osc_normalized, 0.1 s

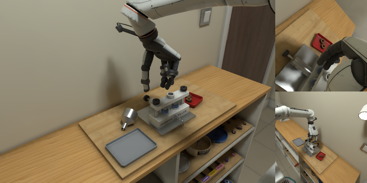R 603 40 170, -15 23 -96, 4 -97 -24, 77, tips 21 17 177, 34 116 178, 9 116 178, -14 57 94, -30 55 85. Base. Camera 63 507 577, 70 -49 -52, -59 -81 -4

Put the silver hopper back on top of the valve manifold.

[0.026, 0.058, -0.016, 0.066, -0.050, 0.227, -0.14, 0.000, 0.000, 0.000, 0.000, 0.000, 0.000, 0.000, 0.000, 0.000, 0.000, 0.000, 0.000, 0.000, 0.000, 0.000, 0.000, 0.000, 0.000]
